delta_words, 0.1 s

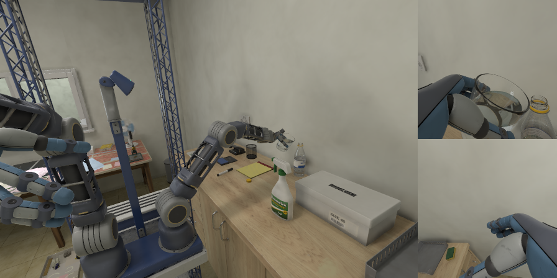R -165 85 204, 81 45 38, 30 23 -92, 81, tips 13 -10 103, 18 89 104, 3 90 105, -11 90 102. L 428 410 1123, 75 66 6, -16 26 -95, 69, tips 11 2 105, 17 -80 106, 3 -79 105, -10 -79 102. Camera 1540, -3 30 95, 100 9 0

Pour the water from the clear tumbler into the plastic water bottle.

R right 0 tipaway 0 L right 20 up 10 away 11 tipaway 2 ccw 2 tipleft 2 close 15t503462498i500517502m501511499r500508500
